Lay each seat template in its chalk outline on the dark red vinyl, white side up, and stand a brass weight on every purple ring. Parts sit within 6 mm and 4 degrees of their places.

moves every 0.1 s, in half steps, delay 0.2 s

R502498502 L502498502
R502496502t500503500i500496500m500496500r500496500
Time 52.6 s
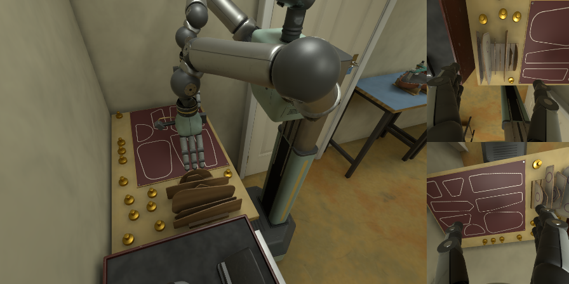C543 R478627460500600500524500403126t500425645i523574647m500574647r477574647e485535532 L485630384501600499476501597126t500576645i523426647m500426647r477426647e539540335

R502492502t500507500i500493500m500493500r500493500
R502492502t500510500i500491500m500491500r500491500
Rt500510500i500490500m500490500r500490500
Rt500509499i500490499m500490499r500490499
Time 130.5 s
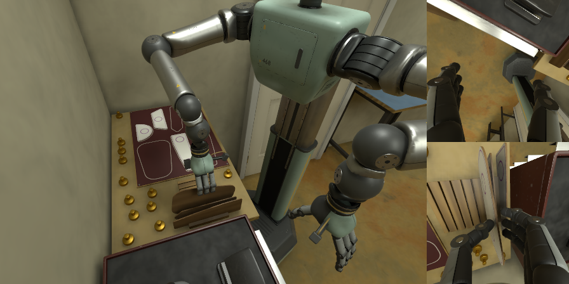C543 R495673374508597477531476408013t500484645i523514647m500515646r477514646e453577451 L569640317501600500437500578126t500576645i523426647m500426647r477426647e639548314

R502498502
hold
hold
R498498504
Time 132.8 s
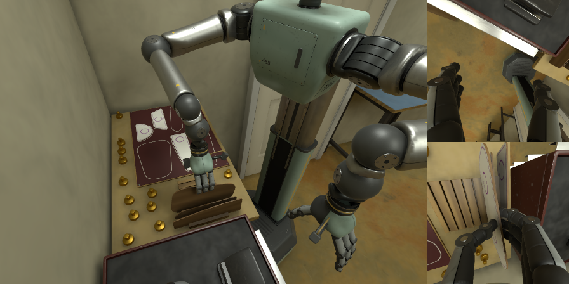C543 R494667374508597477531475408000t500492645i523507646m500508646r477509646e452573453 L569640316501600500437500578126t500576645i523426647m500426647r477426647e639548314

R423468594516546502500e478464562
R419482596522560502500e485462550
R420492592524568500500e489448537 Le496498498
R424496586526570496500e493448531 Le496500498
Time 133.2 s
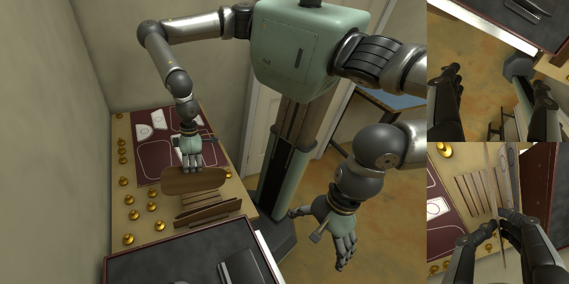C543 R479658392501599484506484401000t500491645i523507646m500508646r477509646e447565467 L569640317501600500437500578126t500576645i523426647m500426647r477426647e639548314

R426500583526570494500e497456528
R426504583523570490500e497464534
R426508583523570488500e497474534
R426512583521570484500i500494498r500493497e496494543
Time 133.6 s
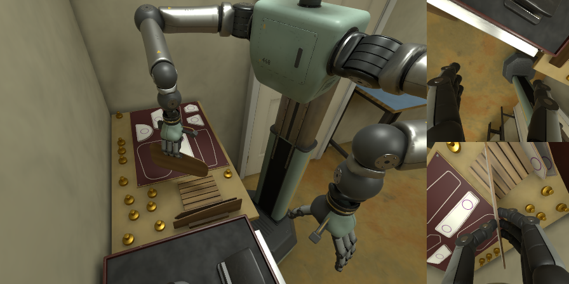C543 R463657410501600503456503410000t500491645i523507646m500508646r477508646e445555475 L569640316501600500437500578126t500576645i523426647m500426647r477426647e639548314

R425516581516568482500
R426526583514568481500
R426536585512568479500
R431550579510558481500
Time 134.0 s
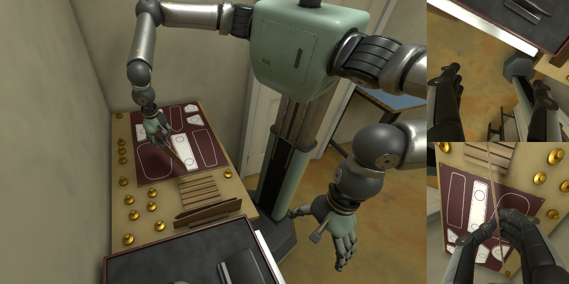C543 R447660428518598512418521446000t500491645i523507647m500508646r477508646e445557486 L569640317501600500437500578126t500576645i523426647m500426647r477426647e639548314

R448564561505538487500
R463564538501520494500
R475552514
R478538498
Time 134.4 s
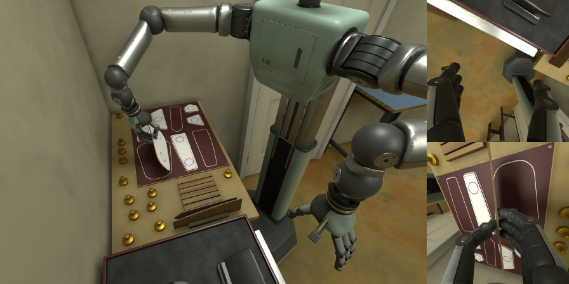C543 R434673443534594508408535481000t500491645i523507647m500508646r477508646e445566490 L569640317501600500437500578126t500576645i523426647m500426647r477426647e639548314

R473534493
R475524494
R486510497
hold
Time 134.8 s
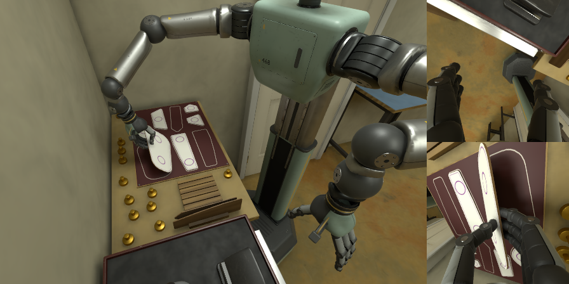C543 R428681443534594507408535482000t500492645i523508647m500509646r477509646e445571483 L569640317501600500437500578126t500576645i523426647m500426647r477426647e639548314

R502498504
hold
R496504500t500506498i500496499m500496499r500496499
R485512495500498502500t500499500i500499500m500499500r500500501
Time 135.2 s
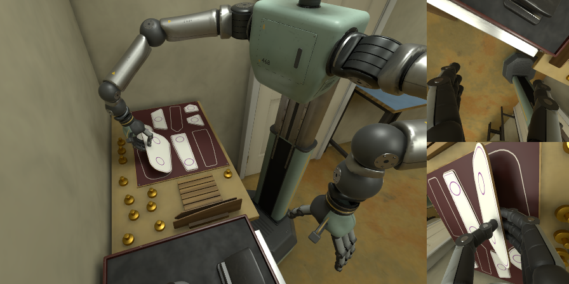C543 R427682443534594507408535482000t500492645i523508647m500509646r477509646e445571482 L569640317501600500437500578126t500576645i523426647m500426647r477426647e639548314

R481520492500496502500i500500499m500501500r500501500
R479526492500496500500t500499500i500500499
R482528496t500499500i500501499m500501499r500500499
R488524497r500501499
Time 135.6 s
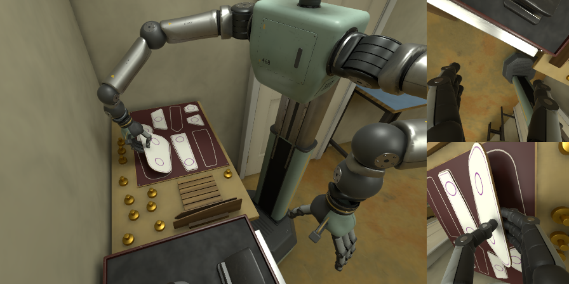C543 R424685441534594508408535481003t500490645i523510648m500511647r477511648e446575475 L569640317501600500437500578126t500576645i523426647m500426647r477426647e639548314

R492524501t500494500i500504499m500504499r500504499
R496524500t500489500i500509499m500508499r500508499
R500526502t500485500i500513499m500512499r500512499
R506526503t500485500i500512500m500512500r500512500
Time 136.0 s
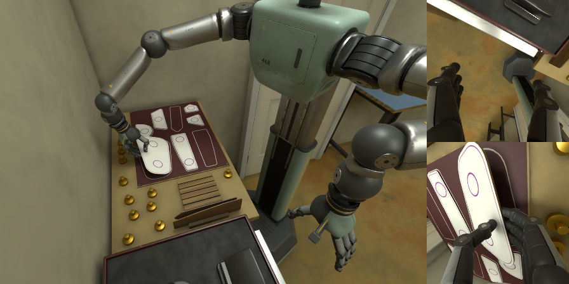C543 R421691441534594508408535480009t500487645i523513647m500514647r477514647e448580469 L569640317501600500437500578126t500576645i523426647m500426647r477426647e639548314

R509524505t500492500i500506500m500507500r500509500
R506520503t500497500m500502501r500505500
R500512502m500499500
R492504499
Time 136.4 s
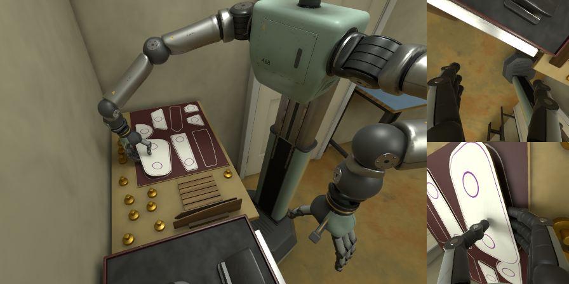C543 R422697441534594508408535480035t500474645i523525647m500526646r477527647e450584467 L569640317501600500437500578126t500576645i523426647m500426647r477426647e639548314

R484498498498500504500m500499500r500499500
R480498496497500512500r500498500
R480492498496500516500r500497500
R482482500496500516500
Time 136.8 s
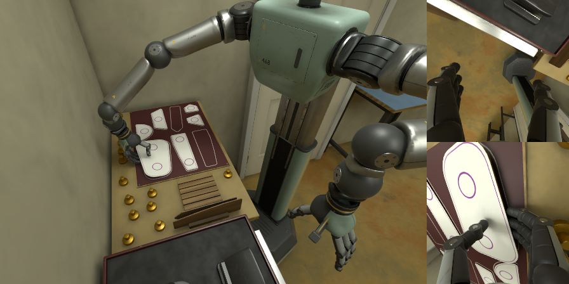C543 R419698440532595508408533480034t500473645i523525647m500525647r477528646e450585466 L569640317501600500437500578126t500576645i523426647m500426647r477426647e639548314

R488470501497500512500r500498500
R496460500499500508500r500498500
R498464500499500506500
R500482500
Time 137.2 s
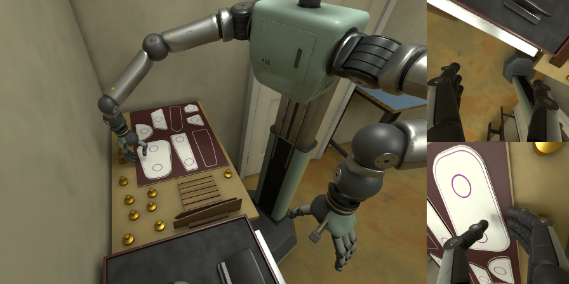C543 R415694440522597506405522479034t500473645i523525647m500525647r477526646e447579475 L569640317501600500437500578126t500576645i523426647m500426647r477426647e639548314

hold
hold
hold
hold
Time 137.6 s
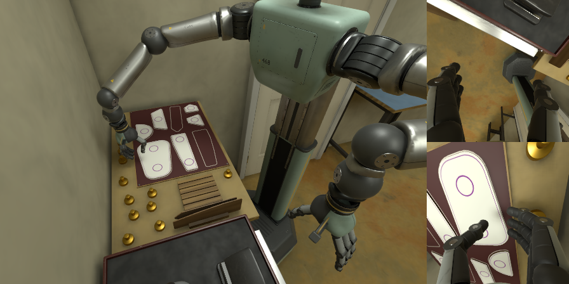C543 R414691439520598505404520479034t500473645i523525647m500525647r477524646e447577477 L569640317501600500437500578126t500576645i523426647m500426647r477426647e639548314

hold
R504498502
R504498502
hold
hold
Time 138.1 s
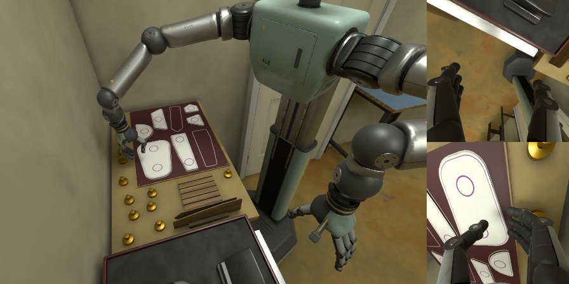C543 R415691439520598505404520479034t500473645i523525647m500525647r477524646e447577477 L569640317501600500437500578126t500576645i523426647m500426647r477426647e639548314

B496502498
B485507491
B471514482
B460519475
B457521473
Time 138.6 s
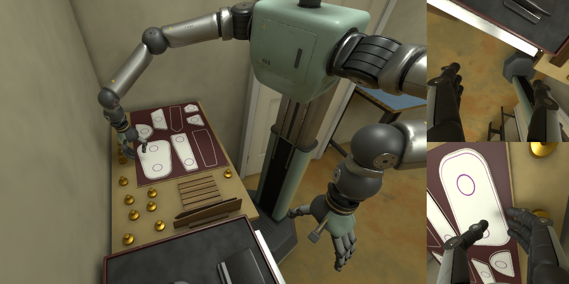C543 R418692443521598505404521481034t500473645i523525647m500525647r477524646e454577483 L569641317502600501439501579126t500576645i523426647m500426647r477426647e642548314

B461519476
B472513483
B488506493
hold
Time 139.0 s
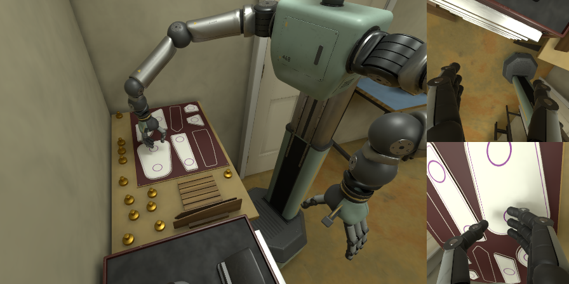C543 R440689461520598503403520488034t500473645i523525647m500525647r477524646e474577495 L582640325500600500445500583126t500576645i523426647m500426647r477426647e650548314

hold
hold
hold
hold
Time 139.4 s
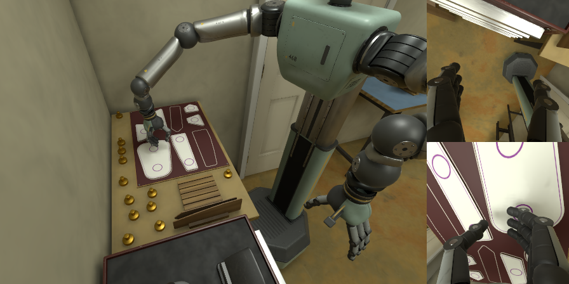C543 R438692460521598503403521489034t500473645i523525647m500525647r477524646e474577494 L579641323501600501445500584126t500576645i523426647m500426647r477426647e649548314

hold
hold
hold
hold
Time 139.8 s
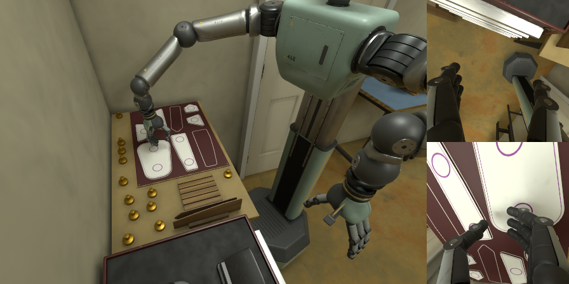C543 R440690461520598503403520489034t500473645i523525647m500525647r477524646e475577496 L581640324500600500445500584126t500576645i523426647m500426647r477426647e650548314

R514482481499486506500t500502500i500498500m500498500r500499500
R534464459497470514500t500505500i500495500m500495500r500495500
R552462433492452523500t500508500i500492500m500492500r500492500
R566472411489438527500t500505500i500495500m500495500r500495500e496472502
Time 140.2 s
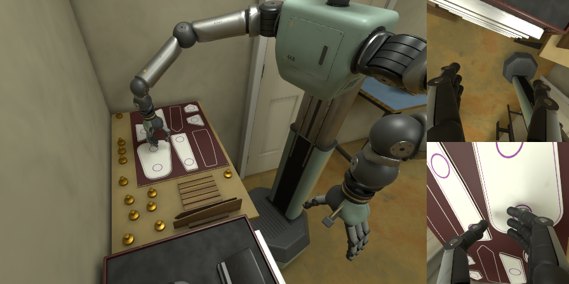C543 R441689457517598504403517481032t500474645i523524647m500524647r477524646e474574498 L580640324501600500445500584126t500576645i523426647m500426647r477426647e650548314

R571480399487432527500t500505500i500495500m500495500r500495500e496478482
R571486397482432524500t500505500i500496500m500496500r500496500e498486480
R569490399478432522500t500503499i500498500m500498500r500499500e498492482
R569492399476432520500t500501500i500499500m500499500r500499500e500500476
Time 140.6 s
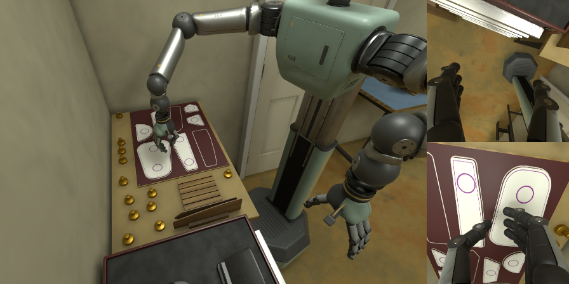C543 R454683438497600499421496439018t500481645i523517647m500517647r477517646e473569497 L581640324501600500445500584126t500576645i523426647m500426647r477426647e650548314

R571494399473432517500t500501500i500499500m500499500e500504480
R571494397471434513500t500505498i500497499m500497499r500497499e502510476
R571500397471434509500t500501500i500499500m500499500r500499500e503520470
R568502395470436505500t500502500i500499500m500499500r500499500e505522463
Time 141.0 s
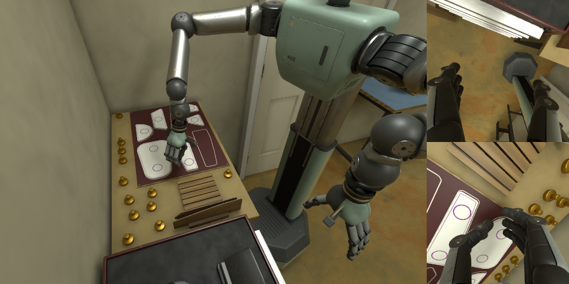C543 R468682415489597476463474411014t500483645i523515647m500515647r477515646e473569492 L581640324501600500445500584126t500576645i523426647m500426647r477426647e650548314

R566504395470440501500t500505498i500497499m500497499r500497499e506524459
R566506395472442499500t500499500i500499500m500499500r500500501e511532445
R567512397476450496500t500498501i500501500m500501500e516534434
R563514400479458494500r500501501e523538421
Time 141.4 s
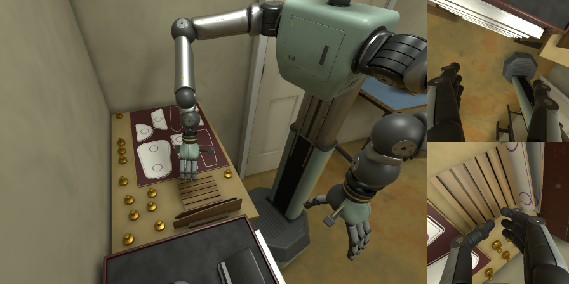C543 R483683391503589454506454411008t500487643i523513646m500513646r477513646e475574483 L581640324501600500445500584126t500576645i523426647m500426647r477426647e650548314

R549526425488476497500e524538433
R530538455494492499500
R513546485
R502542500
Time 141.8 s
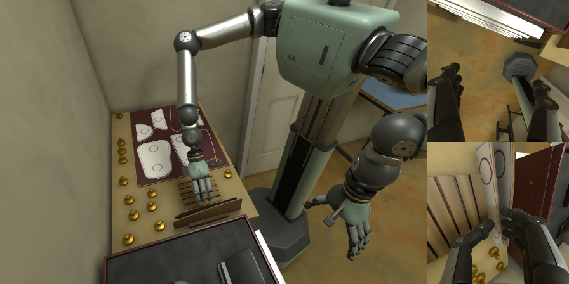C543 R495688371518583447527444422012t500484645i523514646m500514646r477514647e480582469 L581641323501600500445500584126t500576645i523426647m500426647r477426647e650548314

R501526506500500500500
R500508504
hold
hold
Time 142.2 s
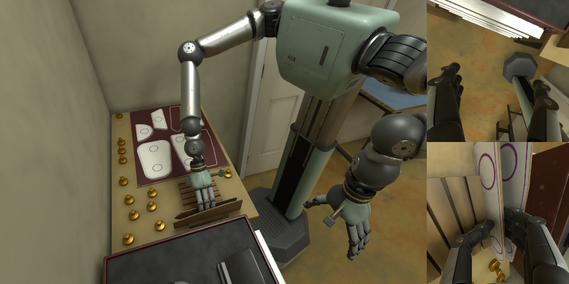C543 R496695370518582447527443422012t500484645i523514646m500514646r477514647e481586468 L581640324501600500445500584126t500576645i523426647m500426647r477426647e650548314

Rt500501500i500499500m500499500r500497499
Rt500505500i500496500m500496500r500494499
hold
Rt500499500i500496500m500496500r500495500
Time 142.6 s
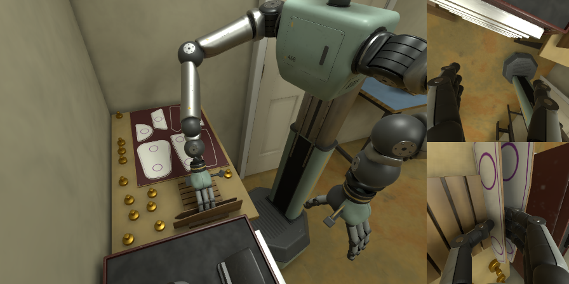C543 R496695370518583447527444422011t500485645i523513646m500514646r477513647e481586468 L581640324501600500445500584126t500576645i523426647m500426647r477426647e650548314

Rt500499500i500496500m500496500r500496500
Ri500496500m500496500r500501500
Ri500496500m500496500
Rt500501500i500501500m500501500r500499500
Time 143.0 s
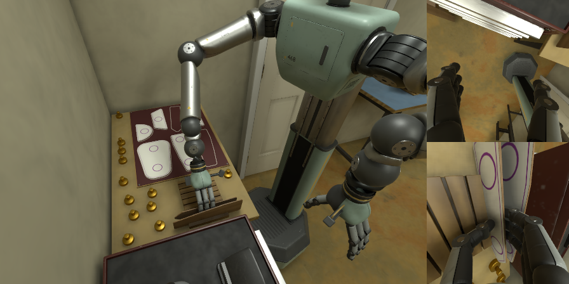C543 R496695370518583447527444422006t500485645i523508647m500508647r477509647e481586468 L581640324501600500445500584126t500576645i523426647m500426647r477426647e650548314

Rt500506498i500499499m500499499r500496499
Rt500511496i500496498m500496498r500493498
R500494502t500513494i500494497m500494497r500493497
R500468502
R499440508i500494498m500494498r500494498
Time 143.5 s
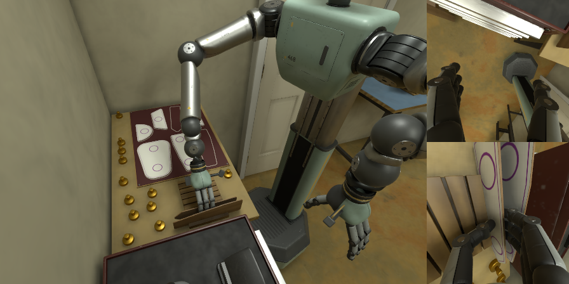C543 R496695370518583447527444422002t500487644i523507646m500507646r477507646e481586468 L581640324501600500445500584126t500576645i523426647m500426647r477426647e650548314

R486438548500498500500e474450545
R473450593502496502500t500509496e469444575
R465466618508488503500
R462478624515480505500
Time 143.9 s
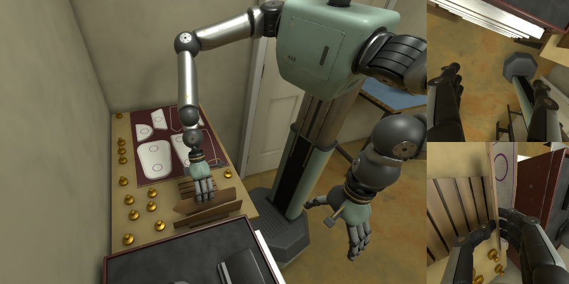C543 R493684379518583448528445422000t500489643i523506646m500506646r477506646e476576478 L581641323501600501445500584126t500576645i523426647m500426647r477426647e650548314

R462484624519474506500e490464565
R463488622521468508500e493470557
R463492622521466512500e497476553
R462494624521464514500e498474544
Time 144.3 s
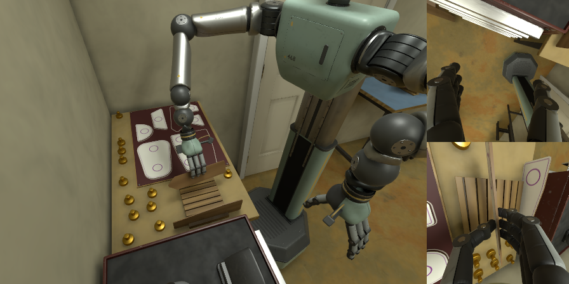C543 R485680406522590462545456422000t500489643i523506646m500506646r477506646e473567494 L581640324501600500445500584126t500576645i523426647m500426647r477426647e650548314

R462494624522462516500e504474544
R462500626522462518500e502490544
R464500626520462522500e505490550
R464500626520460522500t500509497r500494498e509500555
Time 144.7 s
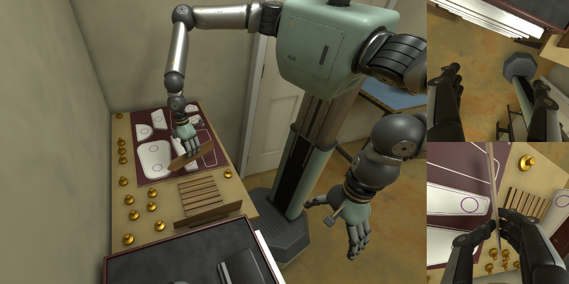C543 R477679433519596481568473432000t500489643i523506646m500506646r477506646e474563505 L581640324501600500445500584126t500576645i523426647m500426647r477426647e650548314

R464502626518460524500e514512567
R464504626517460527500e519514571
R466506626515460527500e526510578
R466506626513460527500t500510496i500494498m500494498r500494497e534508583
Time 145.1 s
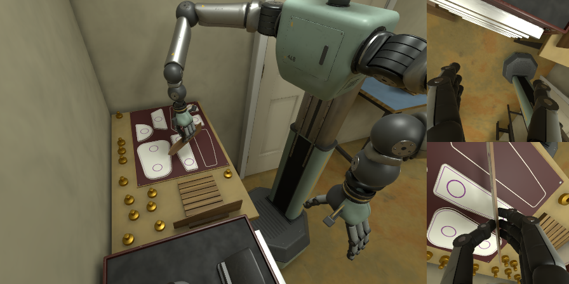C543 R469680460505600498588495453000t500489644i523506646m500506646r477505646e477564521 L581640324501600500445500584126t500576645i523426647m500426647r477426647e650548314

R468508624511460527500e545510596
R468512624509460529500e558510605
R468516624505460530500e575510609
R468518624503462530500e589506610
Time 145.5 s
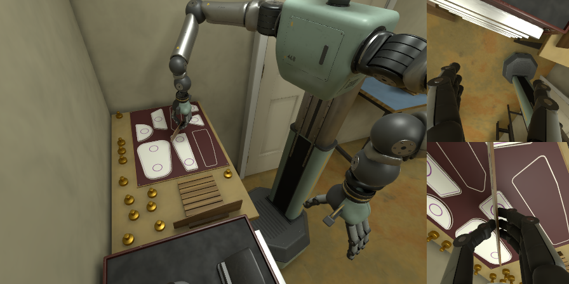C543 R461682488484599504597516482000t500489644i523506646m500505646r477505646e487566543 L581640324501600500445500584126t500576645i523426647m500426647r477426647e650548314

R468524626501462528500
R469530619498466526500
R470540609498472522500
R474548587497480514500
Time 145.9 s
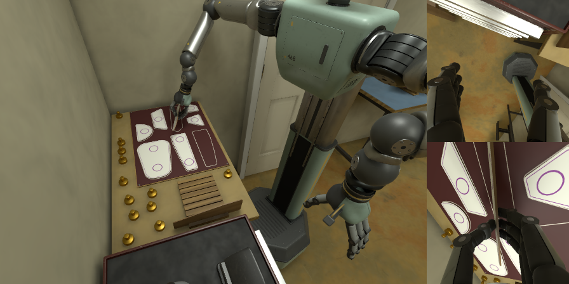C543 R453687515465594498593535509000t500489644i523506646m500505646r477505646e507566563 L581640324501600500445500584126t500576645i523426647m500426647r477426647e650548314

R487548549499490508500
R500542516
R504522500
hold
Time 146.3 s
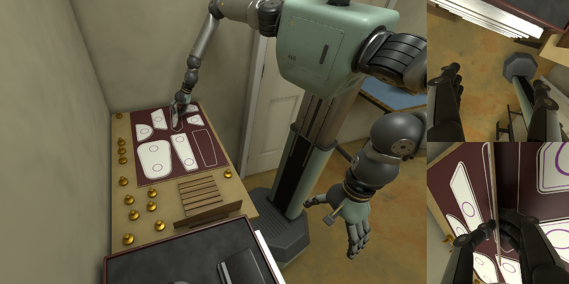C543 R450697527459591494589541518000t500489644i523506646m500506646r477505646e507567564 L580640324501600500445500584126t500576645i523426647m500426647r477426647e649548314

R504500500
hold
R504502500t500507498i500495498m500495498r500494498
R506504499t500502499i500498499m500498499r500498499
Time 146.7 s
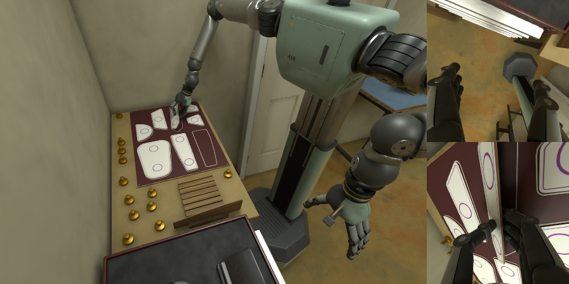C543 R450698527459591494589542517000t500489644i523506646m500506646r477506646e507568563 L581640324501600500445500584126t500576645i523426647m500426647r477426647e649548314

R510506499500500498500t500499500i500501500m500501500r500500499
R512506499r500500499
R510506501t500499500r500500499
R506506501t500499500i500500499m500500499r500500499
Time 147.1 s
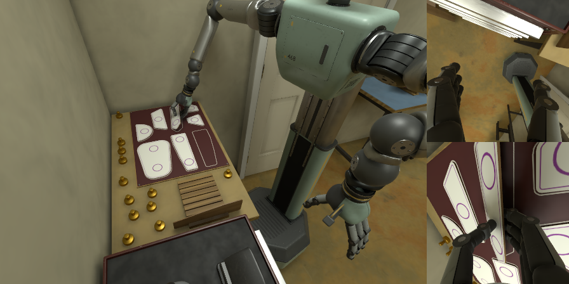C543 R452699527459591494590541517002t500488644i523508647m500508647r477508647e507568563 L580640324501600500445500584126t500576645i523426647m500426647r477426647e649548314

R504506500t500497500i500502499m500502499r500502499
R500502500t500492500i500509499m500509499r500509499
R496498500t500490501i500510500m500510500r500510500
R496496500i500507500m500507500r500507501
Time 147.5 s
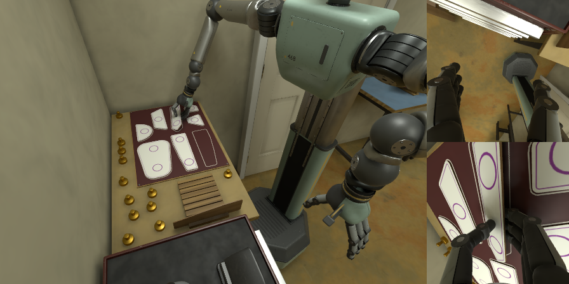C543 R452701527459591494590541517009t500485644i523511646m500511646r477511646e506569562 L581640324501600500445500584126t500576645i523426647m500426647r477426647e649548314

R496496500t500498500i500502500m500502500r500502500
R498496500t500502500i500501500
Rr500499500
R506496499
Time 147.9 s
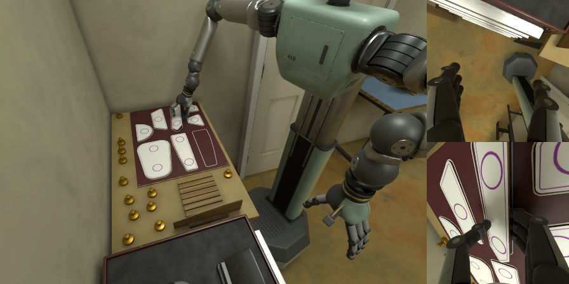C543 R451700527460591494590541517021t500479645i523517646m500517646r477517646e506569562 L581640324501600500445500584126t500576645i523426647m500426647r477426647e649548314

R512498501
R518498504i500499500
R520496504
R520488504
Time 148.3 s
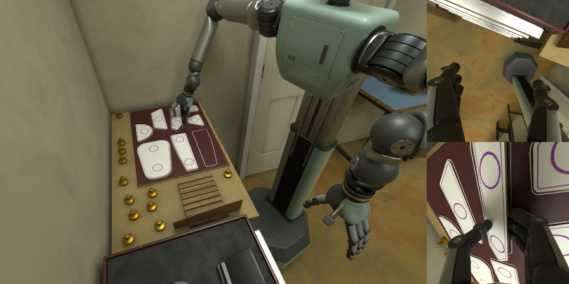C543 R453700527459591494590541517019t500481645i523517646m500517646r477517646e507568563 L580640324501600500445500584126t500576645i523426647m500426647r477426647e649548314

R516478502
R510466503
R506460499
R504472500
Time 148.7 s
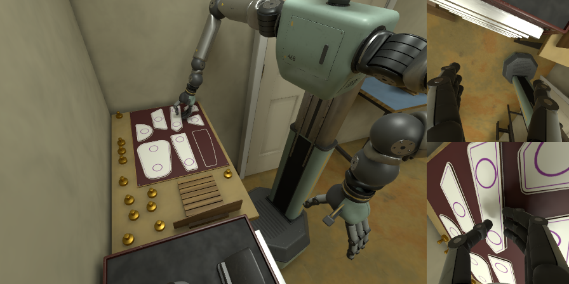C543 R456696528460591494590541517019t500481645i523517646m500517646r477517646e511566567 L581640324501600500445500584126t500576645i523426647m500426647r477426647e649548314

hold
hold
hold
hold
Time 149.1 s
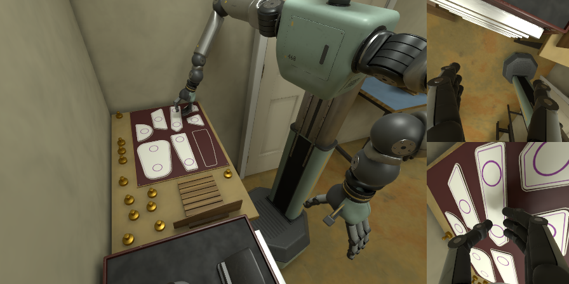C543 R456693527460591494590541517019t500481645i523517646m500517646r477517646e514565568 L581640324501600500445500584126t500576645i523426647m500426647r477426647e649548314

R508478483500506498500t500501500i500499500m500499500r500499500
R514460458499514494500i500501500m500501500r500501500
R523456423501522488500t500504499i500499500m500498500r500498500
R528464397502530484500t500501500m500499500r500499500
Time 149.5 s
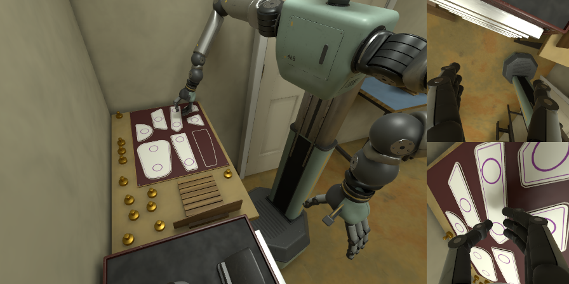C543 R458689523461592496591539513018t500482645i523516646m500517646r477516646e514564569 L580640324501600500445500584126t500576645i523426647m500426647r477426647e649548314

R529470383502534482500i500501500m500501500r500501500
R531476379500536480500t500504499i500498500m500498500r500498500
R533480380498536480500t500500501i500499500m500499500r500499500
R535482382496536482500t500501500i500499500m500499500r500499500
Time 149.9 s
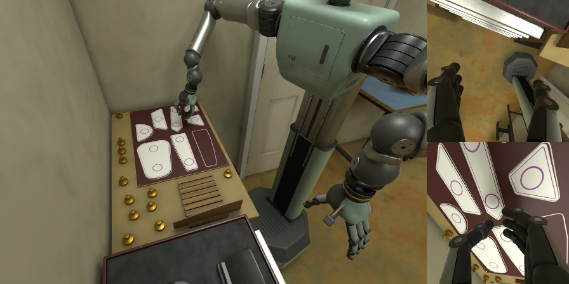C543 R464682500473596504596527490015t500483644i523516646m500517646r477516646e498568556 L580640324501600500445500584126t500576645i523426647m500426647r477426647e649548314

R537486384496536482500t500505498i500497499m500497499r500497499
R537488382494536482500t500499500i500501500m500501500r500501500
R533490382494536482500t500503499i500499500m500499500r500499500
R533492382492534483500t500506498i500497499m500497499r500497499
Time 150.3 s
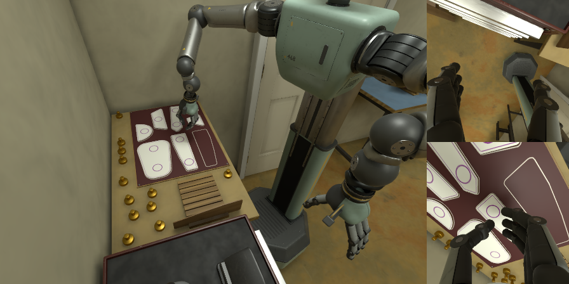C543 R471679474487599506592515464011t500486644i523514646m500515646r477514646e483572534 L581640324501600500445500584126t500576645i523426647m500426647r477426647e650548314

R535492382490534483500t500509497i500495499m500495499r500495499
R535494384491534485500m500496499r500496499
R533494386489534487500t500495502i500502501m500502501r500502501
R533496384487532487500t500492503e490516419
